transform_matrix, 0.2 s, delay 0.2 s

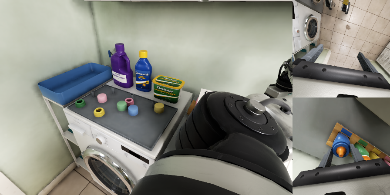R -179 -732 121, 0 0 -100, 76 65 0, 53. L 379 140 450, 0 0 -100, 0 100 0, 110. Base. Head -63 34. Camera 80 -78 514, 37 -74 -56, -89 -45 0
right matrix: -0.651 0.759 0.003 -0.179 0.759 0.651 0.002 -0.732 0.000 0.003 -1.000 0.121; gripper: 0.053
left matrix: -1.000 0.000 0.001 0.379 0.000 1.000 -0.001 0.140 -0.001 -0.001 -1.000 0.450; gripper: 0.110
base: 0.000 0.000 0.000
head: -1.101 0.600

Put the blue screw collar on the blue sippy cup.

right matrix: -0.376 0.927 0.005 -0.180 0.927 0.376 -0.001 -0.732 -0.003 0.004 -1.000 0.119; gripper: 0.063
left matrix: -1.000 0.000 0.002 0.379 0.000 1.000 -0.001 0.140 -0.002 -0.001 -1.000 0.451
